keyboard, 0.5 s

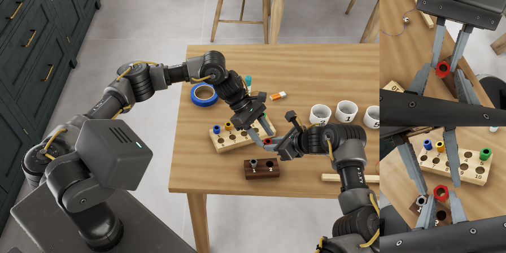R 189 943 664, -52 71 48, 68 0 74, 23. L 169 928 682, 53 71 -47, -66 0 -75, 44. Camera 1050, -6 78 62, 100 8 0

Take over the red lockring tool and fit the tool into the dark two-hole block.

R> d3 f14 s23 i4 e17 j2 x23 L> a58 r56 w34 q14
